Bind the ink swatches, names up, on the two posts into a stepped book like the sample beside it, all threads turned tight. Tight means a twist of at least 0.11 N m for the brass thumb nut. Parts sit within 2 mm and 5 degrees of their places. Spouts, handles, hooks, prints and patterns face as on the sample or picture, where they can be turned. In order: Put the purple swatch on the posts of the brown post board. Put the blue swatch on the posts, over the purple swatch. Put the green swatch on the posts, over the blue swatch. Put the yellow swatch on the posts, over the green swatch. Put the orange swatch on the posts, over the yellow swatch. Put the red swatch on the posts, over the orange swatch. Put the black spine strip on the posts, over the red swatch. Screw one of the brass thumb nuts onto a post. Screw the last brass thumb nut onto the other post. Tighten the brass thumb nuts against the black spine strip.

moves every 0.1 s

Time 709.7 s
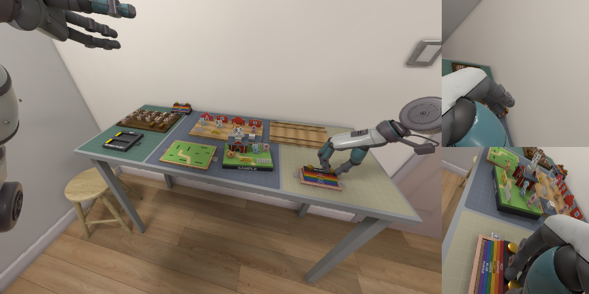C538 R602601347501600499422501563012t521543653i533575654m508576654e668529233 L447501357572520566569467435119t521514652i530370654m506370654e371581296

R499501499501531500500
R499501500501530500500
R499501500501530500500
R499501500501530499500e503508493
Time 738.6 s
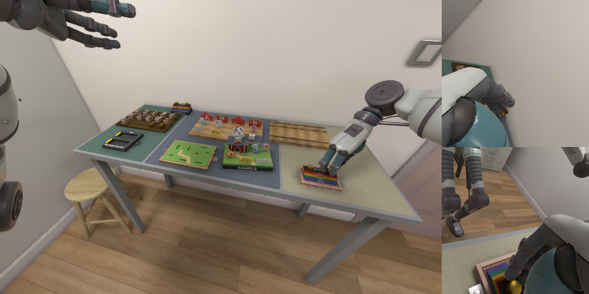C538 R602601347500600500409500459024t519535653i533577654m509582655e657536258 L447501357572520566569467435119t521514652i530370654m506370654e371581296

Ri500509500m500503499
Rt501500500i501501500
R500500500t501500500i501497500m500498500
Rm500498500
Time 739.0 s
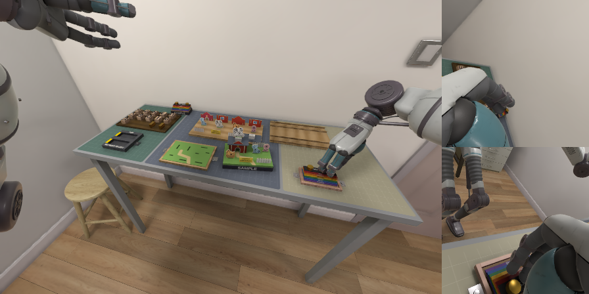C538 R602601347500600500409500459030t521534653i534584654m509584654e657536258 L447501357572520566569467435119t521514652i530370654m506370654e371581296

Ri500498500
Rm500499500
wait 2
Rt500503500i500498500m500497500
Rt500504500i500496500m500495500
Rt500504500i500496500m500495500
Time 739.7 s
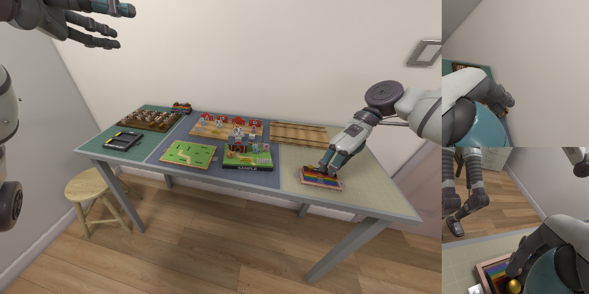C538 R602601347500600500409500459022t521537653i534579654m509579654e657536258 L447501357572520566569467435119t521514652i530370654m506370654e371581296

Rt500504500i500496500m500495500
Rt500504500i500496500m500495500
Rt500504500i500496500m500498500
Rt500504500i500496500m500501499
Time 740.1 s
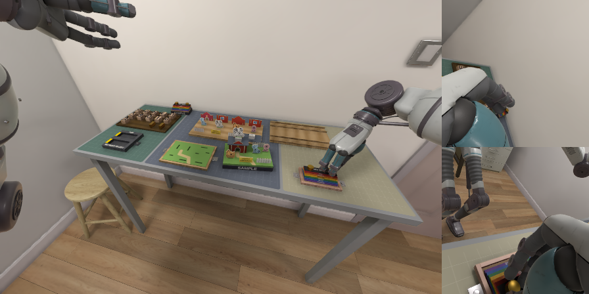C538 R602601347500600500409500459014t521541653i534575654m509576655e657536258 L447501357572520566569467435119t521514652i530370654m506370654e371581296

Rt500499500i500496500
Rt500503499i499499500m500496499
Rt501510497i499496498m499493498
Rt501511497
Rt501512497i499495498m500494498
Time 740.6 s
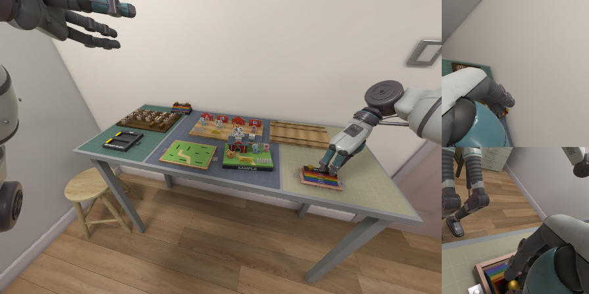C538 R602601347500600500409500459011t521542653i534574654m509574654e657536258 L447501357572520566569467435119t521514652i530370654m506370654e371581296

R500501500500506500500t502512496i499494498m500494498
R500501500500516500500t502512496
R500502499500523500500t502514496i498493498m499493497e511498479
R500502499500526500500t502515496i498492498m499491497
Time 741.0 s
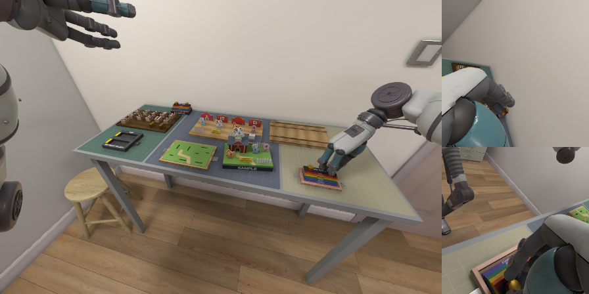C538 R602601347501600500402500478010t520543652i534573654m509575654e660536253 L447501357572520566569467435119t521514652i530370654m506370654e371581296

R499502499500520500500t504517494m499490496
R500502500500509501500t505518494
Rt507518495
R500502502501501500500t507517495
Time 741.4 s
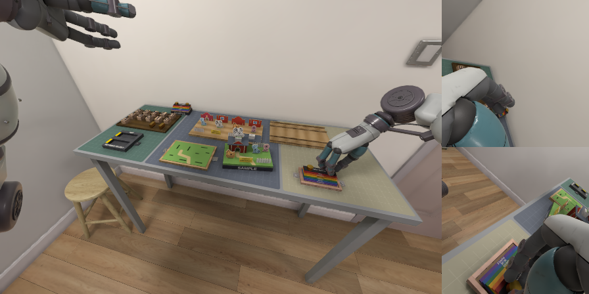C538 R602601347500600499400500496009t518544652i533571654m508575654e662536248 L447501357572520566569467435119t521514652i530370654m506370654e371581296

hold
R500502501500500500500
R500502501500504500500
R500502500500517500500
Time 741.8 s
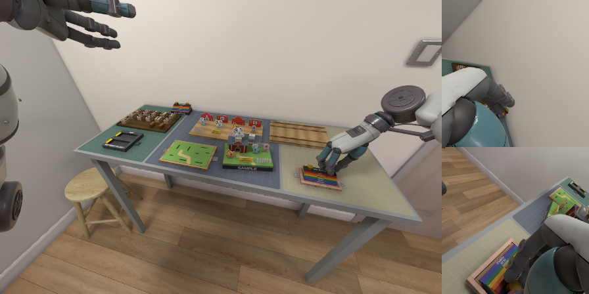C538 R602601347500600500400500499009t518544652i533571654m508575654e663536247 L447501357572520566569467435119t521514652i530370654m506370654e371581296

R500502500500525500500e509496478
R500502500500517500500t509517495m500488495
hold
hold
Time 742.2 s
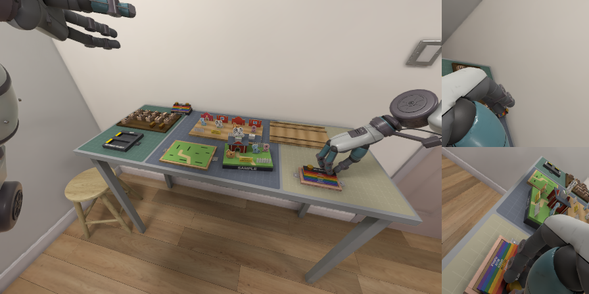C538 R602601347500600500402500522009t517544652i533570654m509575655e665535242 L447501357572520566569467435119t521514652i530370654m506370654e371581296

Rt510518495
R500502501501505500500
R500502500500518500500t511518494
R500502500500526500500
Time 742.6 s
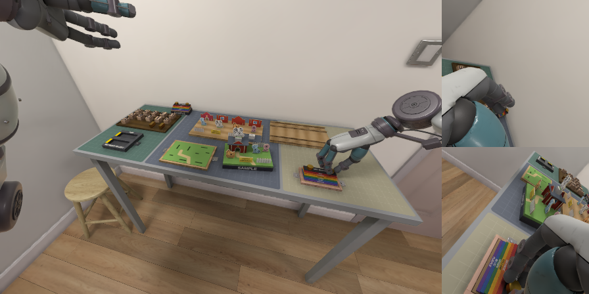C538 R602601347500600499406500533009t517543652i534570654m509575655e666534238 L447501357572520566569467435119t521514652i530370654m506370654e371581296

R500502500501517500500
R500502500501506500500
Rt514517494m499487494
hold
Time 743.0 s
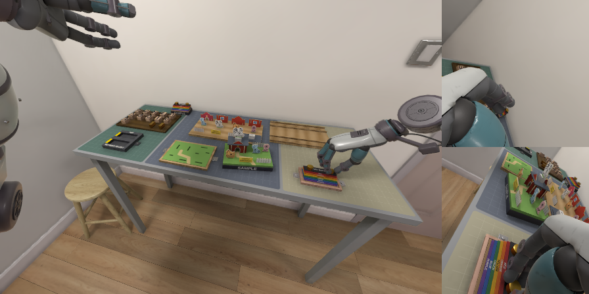C538 R602601346500600500411500547009t516544652i534570654m509575655e668534234 L447501357572520566569467435119t521514652i530370654m506370654e371581296

R500502501500504500500
R500502501500515500500t515518495i498495498
R500502500500521500500e504495486
R500502500500514500500
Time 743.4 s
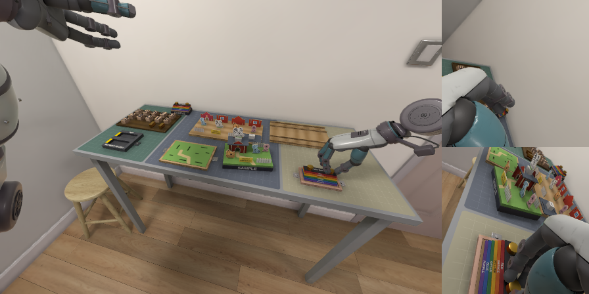C538 R602601346500600500421500561009t518543652i534571654m509575654e669534231 L447501357572520566569467435119t521514652i530370654m506370654e371581296

hold
hold
hold
Rt509512497i499496499m499492497
Rt502503499i500499499m500498499
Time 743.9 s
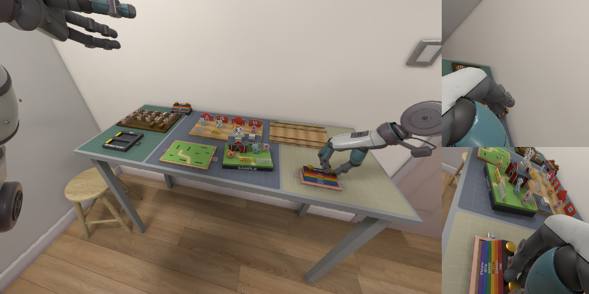C538 R602601346500600500423500564010t517543652i534571654m509575654e669533231 L447501357572520566569467435119t521514652i530370654m506370654e371581296

Rt500499500i500501500m500501500
hold
Rt502499500i500502500m500501500
Rt502499500
Rt502497500i500505500m500504500
Rt503492500i500510501m500508500
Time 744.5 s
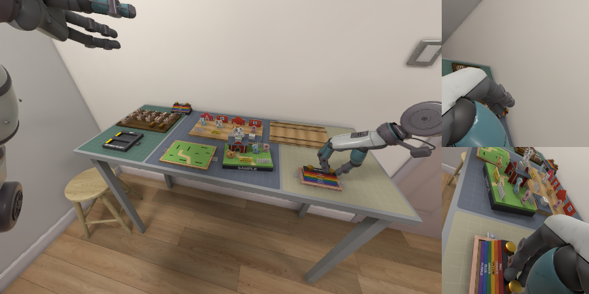C538 R602602347500600500423500564015t517540652i534573653m509577654e669533230 L447501357572520566569467435119t521514652i530370654m506370654e371581296

Rt504493500i500512501m500509500
Ri499511501m500507500
Rt501499500i500509501m500501500
Rt500500501m500497500
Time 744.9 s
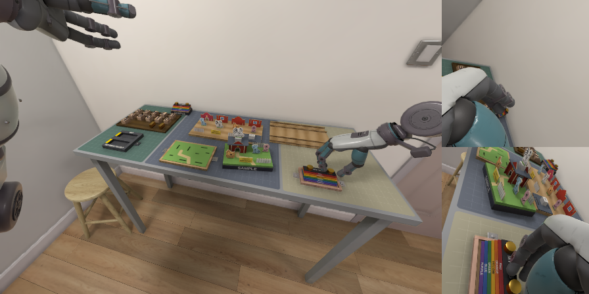C538 R602602347500600500423500564031t521533652i533583654m509586654e669533230 L447501357572520566569467435119t521514652i530370654m506370654e371581296

hold
Ri500504501
Ri500503501
Rt501503500i500502501m500499501
Rt501505500i501498501m500496501
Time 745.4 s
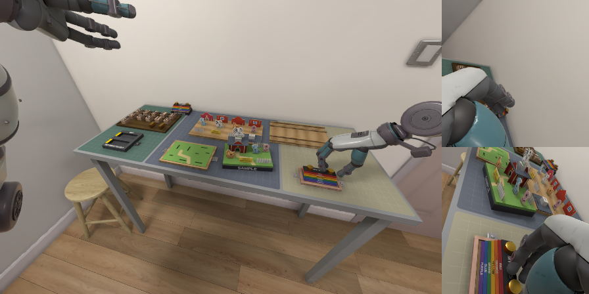C538 R602601347500600500423500564029t521534653i533584654m509582654e669533230 L447501357572520566569467435119t521514652i530370654m506370654e371581296

Rt500505500i501497500m500495500
Rt500505500i500496500m500494500
Rt500504500i500495500m500494500
Rt500505500m500495500
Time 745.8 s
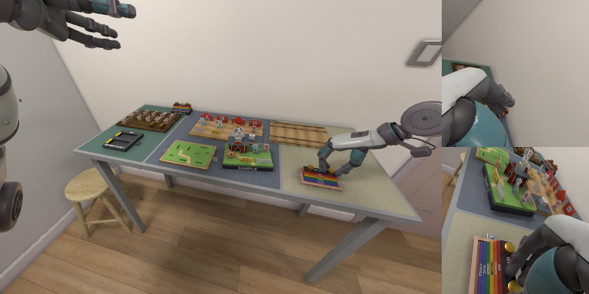C538 R601601347499600500424500564019t521539654i534582655m509576655e669533230 L447501357572520566569467435119t521514652i530370654m506370654e371581296

Rt500499500i500494500m500495500
Ri500494500m500499500
Ri500493499m500500499
Ri500493499
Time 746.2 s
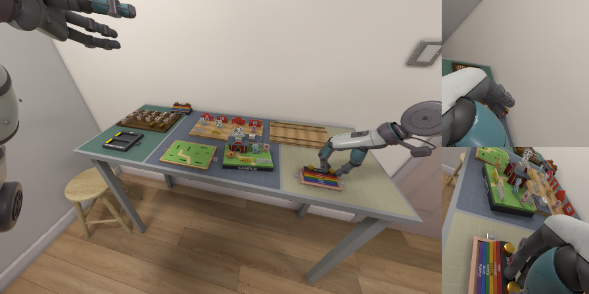C538 R601601347499600500424499564017t521538654i534576655m509574655e669533230 L447501357572520566569467435119t521514652i530370654m506370654e371581296

Rt501507498i499497499m499495498
Rt501515496i499495498m499492497
Rt502521494i498492497m499489496
hold
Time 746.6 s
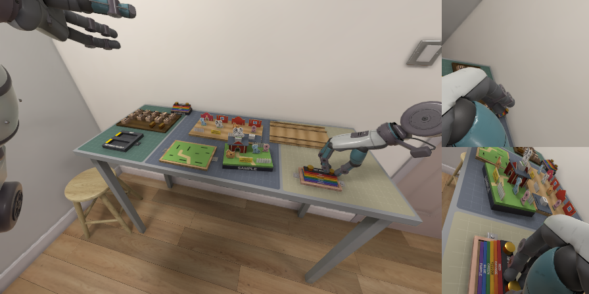C538 R602602347500600500424500564011t522541653i533572654m509572654e669533230 L447501357572520566569467435119t521514652i530370654m506370654e371581296

R500501500500503500500t501519494m499489496
R500502500500513499500
R500502500500522499500
R500502500500525500500
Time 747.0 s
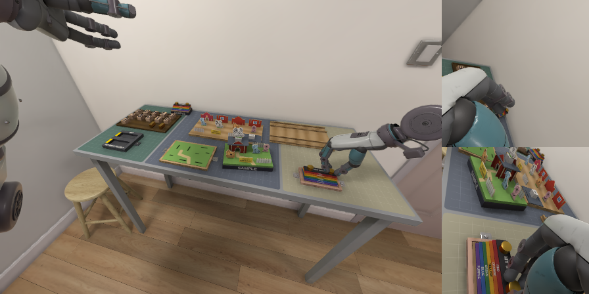C538 R601601347500600500436500577010t519541653i533571654m508573655e669533228 L447501357572520566569467435119t521514652i530370654m506370654e371581296

R500502500500522500500
R501502500500513500500
Rt507519494i499496498m500487494
hold
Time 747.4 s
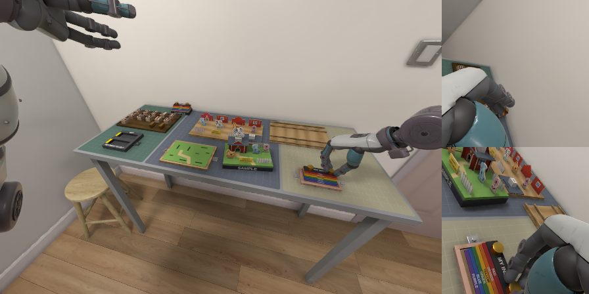C538 R601601347500600500452500588010t517542653i533570653m509574655e670533226 L447501357572520566569467435119t521514652i530370654m506370654e371581296

R501502500500501499500
hold
hold
R500502499499514500500t508519494
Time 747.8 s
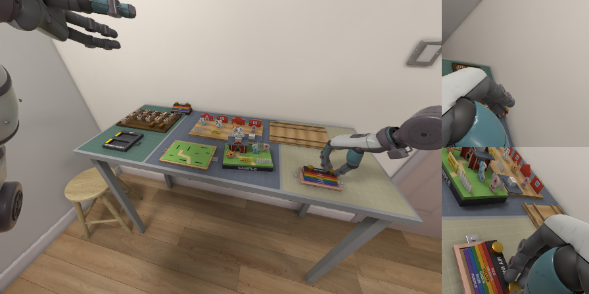C538 R601601347500600500453500588010t518542653i533571653m510574655e670533226 L447501357572520566569467435119t521514652i530370654m506370654e371581296

R500502499499526500500
R500502500500521500500
hold
Rt512519494i499497499m498485493
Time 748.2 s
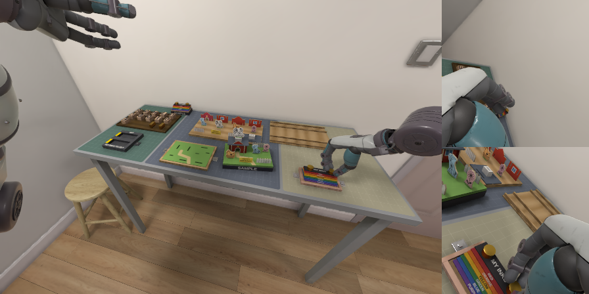C538 R601601347500600500477500597010t516542652i533570653m510574655e670533226 L447501357572520566569467435119t521514652i530370654m506370654e371581296

hold
R501502500500502499500
R500502500499514499500e499509503
R500502500499527500500t513519494
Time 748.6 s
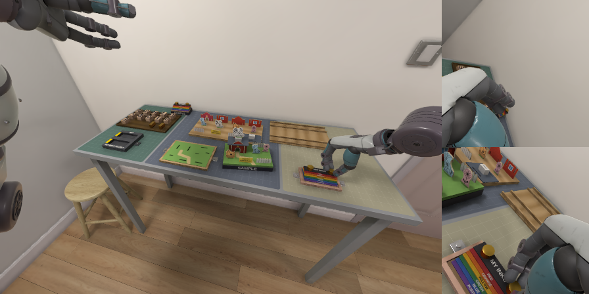C538 R601601346500600500484500599009t516542652i533570653m510574655e670534226 L447501357572520566569467435119t521514652i530370654m506370654e371581296

R500502500500524500500
hold
R501502500500503499500t513519494i500499500m498483493
hold
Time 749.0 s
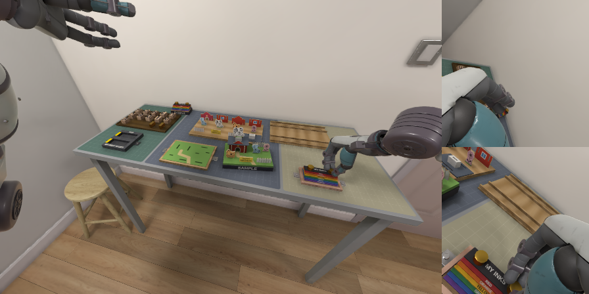C538 R601601346500600500505500600009t517542652i533568652m510575655e669535228 L447501357572520566569467435119t521514652i530370654m506370654e371581296

R501502500500502500500
R501502500500513500500
R500502500500526499500t514518494m497482492
R500502500500522499500
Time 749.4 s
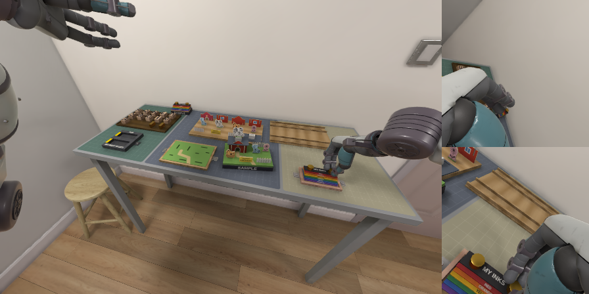C538 R600601346500600500522500597009t519543652i534568653m510576656e668535231 L447501357572520566569467435119t521514652i530370654m506370654e371581296

R501502500500510499500
R501501500t506516495
Rt501514495m500482491
R502501499t499510497m500484493
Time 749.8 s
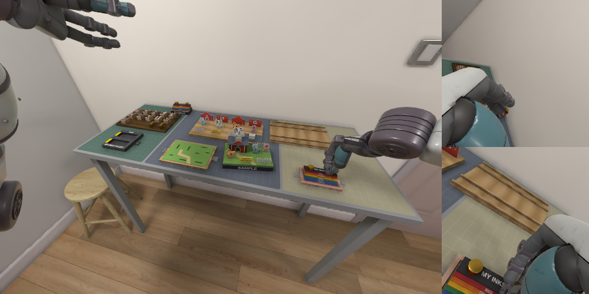C538 R600601347500600501530499595004t529546652i533567652m509575655e668535233 L447501357572520566569467435119t521514652i530370654m506370654e371581296

Rt499504499m500493497
R502501499499501500500t500500499m499500500
Rt500500499i500501500m499501500
Ri500502500
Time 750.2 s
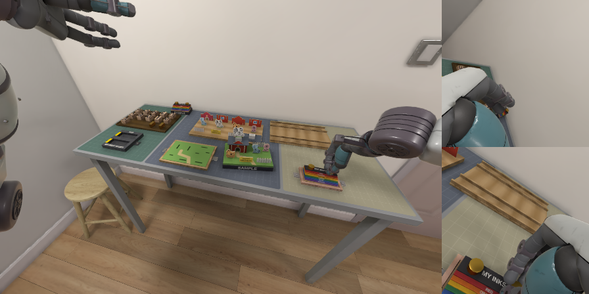C538 R600601347500600500531500595007t529545651i533567652m508577656e668535234 L447501357572520566569467435119t521514652i530370654m506370654e371581296

Rt501499500m500500499
Rt501498500i500504500m500501499
Rt499492501i500510501m500506499
Rt495491501i501515502m500507499
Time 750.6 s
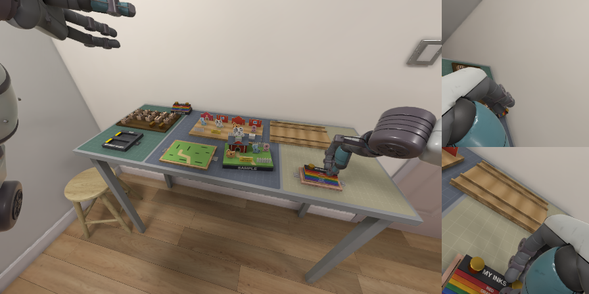C538 R600601346500600500531500595016t529540652i533572652m508581655e668535234 L447501357572520566569467435119t521514652i530370654m506370654e371581296

Rt494493501i501516503
Rt495496501i500511502m501501500
R500500500t497498501i500501501m501499500
Ri500497500m501498500
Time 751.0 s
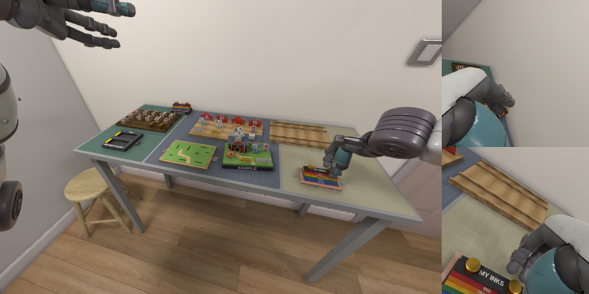C538 R601601346500600500531500595030t523534653i534585655m509584654e668535233 L447501357572520566569467435119t521514652i530370654m506370654e371581296

Rt499499500
Rt499500500
R500499500
R500493500500494500500
R500485500500486500500
